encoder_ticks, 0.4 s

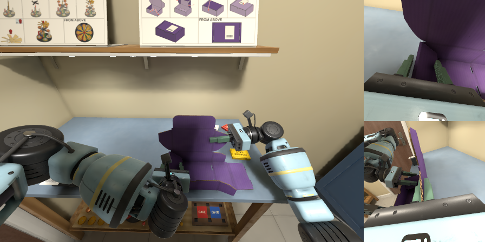R joints 73 19 -11 81 102 -85 -60, 593 -120 137, 2 99 -16, 100 -3 -4, 2. L joints 122 15 -113 121 20 -98 109, 528 36 58, 88 3 -47, -2 -99 -11, 54. Torso joints 308. Base. Camera 232 0 467, 83 0 -56, 0 -100 0
2877,2268,1917,2971,3210,1077,1370,2,3442,2220,762,3424,2278,937,3293,54,308,0,0,2048

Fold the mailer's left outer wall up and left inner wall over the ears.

2873,2265,1916,2962,3208,1076,1359,0,3444,2214,765,3397,2334,960,3269,26,306,0,0,2048
